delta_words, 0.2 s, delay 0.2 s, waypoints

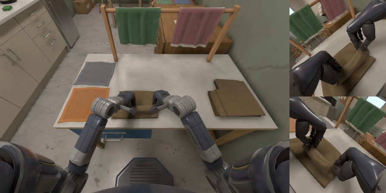R 58 554 335, -18 98 10, -32 -15 94, 3, tips 18 31 123, 21 50 125, 4 49 127, -13 48 122, -28 49 109. L -65 556 330, 18 98 9, -32 15 -94, 3, tips 17 -30 124, 21 -49 125, 3 -48 126, -13 -47 121, -28 -49 109. Base. Head 0 55. Camera 1442, 0 82 57, 100 0 0

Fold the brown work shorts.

R right 1 down 17 near 6 tipnear 2 tipright 1 close 3t503540479i496474486m501486491r500500500l501500500 L left 1 down 17 near 6 tipnear 1 tipleft 1 close 3t504459479i496525486m502513492r500500500l500500500 B501500500 E501500
